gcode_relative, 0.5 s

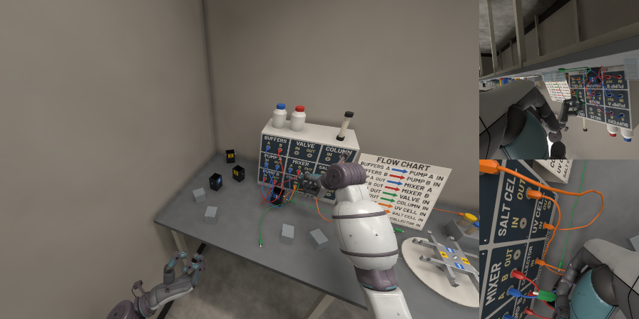R 723 -313 998, 75 56 -36, -9 -44 -89, 0, tips 23 50 134, 28 66 136, 9 56 78. L 464 134 936, 56 -42 71, -1 86 51, 7, tips 24 -39 133, 26 -77 135, 9 -54 93. Base. Camera 151 -6 1537, 81 -6 -58, -7 -100 0

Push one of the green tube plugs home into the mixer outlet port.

T1 G91 G1 X31.7 Y-34.9 Z-46.6 A-3.6 B11.8 C-9.3 S0.1
T1 M100 (index) 0.3 -0.9 -1.0
T2 G91 G1 X0.0 Y0.0 Z0.0 A0.0 B0.0 C0.0 S6.8
